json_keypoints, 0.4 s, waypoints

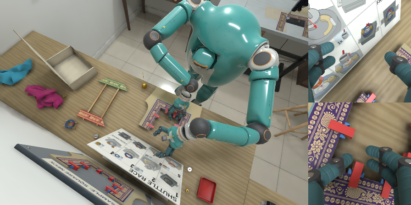R 434 143 42, 51 19 -84, 70 -66 27, 19, tips 0 -19 145, 12 17 147, -12 18 147. L 622 219 179, 58 -26 -77, -42 -91 0, 75, tips 0 47 146, 12 -45 147, -12 -45 147. Base. Camera 694 283 858, -25 -33 -91, -80 60 0
{"right": {"points": [373.1, 120.4, 143.0, 420.4, 156.3, 36.9, 447.9, 130.4, 47.7], "thumb": [0.0, -18.9, 145.3], "index": [11.5, 17.1, 146.5], "middle": [-11.5, 17.8, 146.6]}, "left": {"points": [552.4, 251.2, 271.4, 601.8, 176.3, 178.7, 641.7, 262.5, 179.0], "thumb": [0.0, 46.8, 145.8], "index": [11.5, -45.3, 147.0], "middle": [-11.5, -45.2, 146.5]}, "base": [0.0, 0.0, 0.000]}

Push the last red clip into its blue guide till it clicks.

{"right": {"points": [394.4, 132.0, 147.8, 436.2, 162.2, 37.6, 463.2, 134.3, 47.4], "thumb": [0.0, -18.5, 145.3], "index": [11.5, 17.3, 146.7], "middle": [-11.5, 18.3, 146.6]}, "left": {"points": [552.5, 251.3, 271.3, 601.9, 176.2, 178.6, 641.9, 262.7, 178.9], "thumb": [0.0, 47.0, 145.8], "index": [11.5, -45.7, 147.0], "middle": [-11.5, -45.1, 146.5]}, "base": [0.1, -0.2, 0.000]}
